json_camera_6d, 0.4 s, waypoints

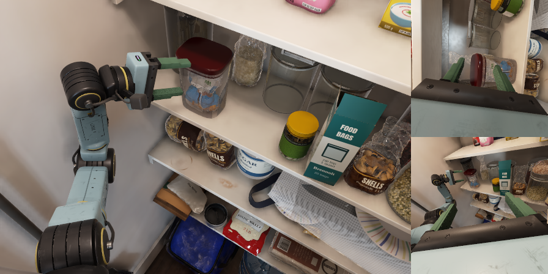R 153 191 272, -9 -58 81, 100 -2 9, 110. L -56 -131 693, 83 -18 52, -27 69 67, 66. Camera 687, 1 -61 -79
{"right": {"position": [0.153, 0.191, 0.272], "rotation": [0.041, -0.815, -0.578, 0.995, -0.017, 0.094], "gripper": 0.110}, "left": {"position": [-0.056, -0.131, 0.693], "rotation": [0.482, 0.699, -0.529, -0.272, 0.693, 0.667], "gripper": 0.066}}

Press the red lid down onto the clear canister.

{"done": true}
